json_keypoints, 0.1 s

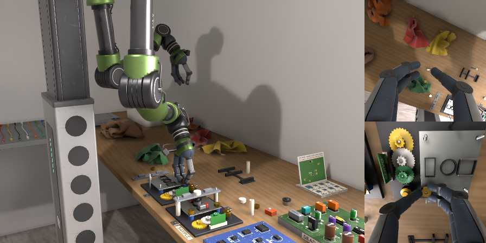R 247 -111 842, 0 0 -100, -7 100 0, 9, tips 0 -14 144, 12 12 146, -12 11 146. L 467 289 1140, 27 5 -96, 29 -96 3, 20, tips 0 20 146, 12 -18 147, -12 -18 147. Base. Camera -327 -1188 1330, 46 86 -22, 88 -47 -2
{"right": {"points": [246.5, -111.3, 961.8, 248.0, -125.2, 841.8, 245.9, -96.8, 841.8], "thumb": [0.0, -14.0, 143.8], "index": [11.5, 12.4, 145.9], "middle": [-11.5, 10.9, 146.2]}, "left": {"points": [434.5, 283.4, 1255.8, 473.0, 270.1, 1141.1, 461.4, 308.9, 1139.9], "thumb": [0.0, 19.7, 145.8], "index": [11.5, -17.9, 147.0], "middle": [-11.5, -17.9, 147.0]}, "base": [0.0, 0.0, 0.000]}

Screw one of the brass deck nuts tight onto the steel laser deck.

{"right": {"points": [246.9, -111.4, 962.3, 248.2, -121.0, 842.3, 246.1, -101.2, 842.3], "thumb": [0.0, -13.5, 143.4], "index": [11.5, 11.9, 145.4], "middle": [-11.5, 10.4, 145.7]}, "left": {"points": [434.6, 283.5, 1255.7, 473.1, 270.3, 1141.0, 461.5, 308.8, 1139.8], "thumb": [0.0, 19.4, 145.7], "index": [11.5, -17.8, 147.0], "middle": [-11.5, -18.0, 147.0]}, "base": [0.2, -0.1, 0.000]}
